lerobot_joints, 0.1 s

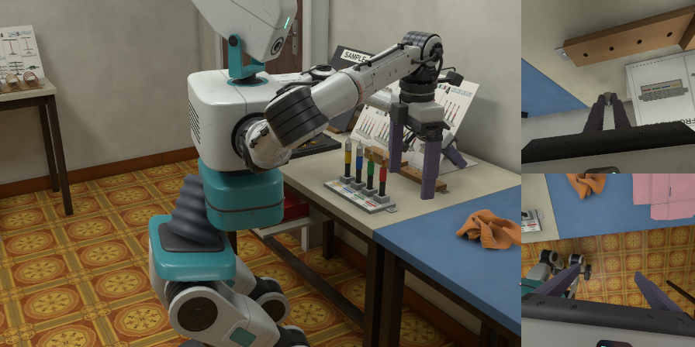R joints 13 118 12 111 126 -102 25, 306 -405 242, 0 0 -100, 0 -100 0, 128. L joints 91 9 -99 67 -131 68 -100, 714 54 56, 70 11 -70, -16 99 0, 18. Torso joints 194. Base. Camera -241 -1393 718, 22 90 -39, 97 -24 -2
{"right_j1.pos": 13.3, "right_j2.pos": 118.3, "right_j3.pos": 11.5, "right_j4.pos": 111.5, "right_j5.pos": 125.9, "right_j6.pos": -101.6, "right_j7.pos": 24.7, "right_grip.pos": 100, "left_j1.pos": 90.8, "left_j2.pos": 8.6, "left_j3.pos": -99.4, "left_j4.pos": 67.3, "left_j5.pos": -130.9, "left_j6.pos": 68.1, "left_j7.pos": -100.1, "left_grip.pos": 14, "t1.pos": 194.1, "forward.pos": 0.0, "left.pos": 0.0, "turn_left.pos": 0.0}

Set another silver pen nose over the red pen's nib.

{"right_j1.pos": 13.4, "right_j2.pos": 118.3, "right_j3.pos": 11.5, "right_j4.pos": 111.5, "right_j5.pos": 125.9, "right_j6.pos": -101.6, "right_j7.pos": 24.7, "right_grip.pos": 100, "left_j1.pos": 94.7, "left_j2.pos": 12.6, "left_j3.pos": -98.0, "left_j4.pos": 79.6, "left_j5.pos": -128.9, "left_j6.pos": 73.5, "left_j7.pos": -98.3, "left_grip.pos": 0, "t1.pos": 194.1, "forward.pos": 0.0, "left.pos": 0.0, "turn_left.pos": 0.0}
